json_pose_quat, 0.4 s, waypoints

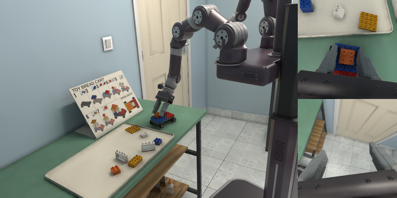R 447 -258 383, 67 14 -73, 53 -78 34, 94. L 431 298 77, -1 64 -77, 100 2 1, 44. Base. Camera -483 1069 611, 74 -58 -35, -64 -76 -9
{"right": {"position": [0.447, -0.258, 0.383], "rotation": [0.056, 0.870, 0.328, 0.363], "gripper": 0.094}, "left": {"position": [0.431, 0.298, 0.077], "rotation": [0.241, -0.657, -0.673, -0.240], "gripper": 0.044}, "base": [0.000, 0.000, 0.000]}

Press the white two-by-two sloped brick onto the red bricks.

{"right": {"rotation": [0.057, 0.870, 0.328, 0.363]}, "left": {"position": [0.429, 0.313, 0.114], "rotation": [0.224, -0.711, -0.636, -0.200]}}
